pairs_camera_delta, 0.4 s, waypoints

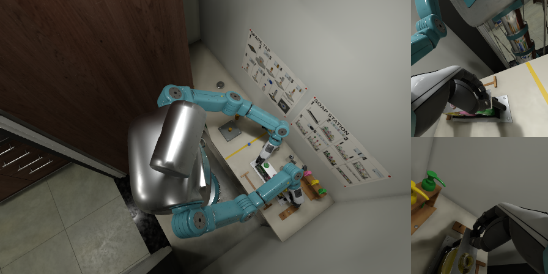R 455 317 1131, 4 37 93, 36 86 -36, 19, tips 15 28 124, 24 63 126, 6 62 125. L 312 111 1211, 0 38 93, 49 -81 33, 19, tips 17 -29 125, 24 -63 125, 6 -63 125. Base. Camera 2169, -2 -34 -94

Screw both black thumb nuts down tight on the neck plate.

R: position x=+1 y=+1 z=+0 rotation rx=-0.4 ry=-10.1 rz=-26.3 grip=+6 thumb thumb_x=+1 thumb_y=-3 thumb_z=+0 index index_x=+0 index_y=+4 index_z=+0 middle middle_x=+0 middle_y=+4 middle_z=+0 | L: position x=+0 y=+0 z=+0 rotation rx=-0.4 ry=-10.1 rz=-26.4 grip=+4 thumb thumb_x=-1 thumb_y=+1 thumb_z=-1 index index_x=+0 index_y=-3 index_z=+0 middle middle_x=+0 middle_y=-3 middle_z=+0 | base forward=+0 left=+0 turn_left=+0.0
